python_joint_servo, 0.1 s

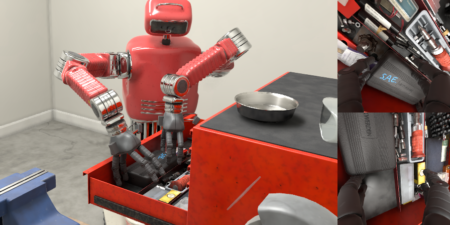R joints 121 31 -117 56 131 -64 -29, 760 -224 51, 18 39 -90, 70 60 40, 126, tips 14 -72 147, 18 74 147, -18 74 147, -18 -74 147. L joints 133 -6 -124 72 -58 62 60, 618 -91 47, 16 -5 -99, 98 -8 16, 84, tips 18 50 146, 18 -50 147, -18 -62 145, -18 51 146. Torso joints 193. Camera 1943 -449 658, -92 24 -32, 24 97 4
right.servo_j([2.107, 0.540, -2.041, 0.970, 2.288, -1.125, -0.498])
right.gripper.move(0.126)
right.move_thumb(0.014, -0.072, 0.147)
right.move_index(0.018, 0.074, 0.147)
right.move_middle(-0.018, 0.074, 0.147)
right.move_ring(-0.018, -0.074, 0.147)
left.servo_j([2.328, -0.098, -2.156, 1.255, -1.010, 1.085, 1.047])
left.gripper.move(0.084)
left.move_thumb(0.018, 0.050, 0.146)
left.move_index(0.018, -0.050, 0.147)
left.move_middle(-0.018, -0.062, 0.145)
left.move_ring(-0.018, 0.051, 0.146)
torso.move(0.193)

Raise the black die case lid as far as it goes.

right.servo_j([2.098, 0.546, -2.039, 0.993, 2.307, -1.112, -0.450])
right.move_thumb(0.025, -0.076, 0.145)
left.servo_j([2.281, -0.078, -2.125, 1.191, -0.963, 1.097, 1.021])
left.gripper.move(0.085)
left.move_index(0.018, -0.049, 0.147)
left.move_middle(-0.018, -0.019, 0.143)
left.move_ring(-0.018, 0.049, 0.147)
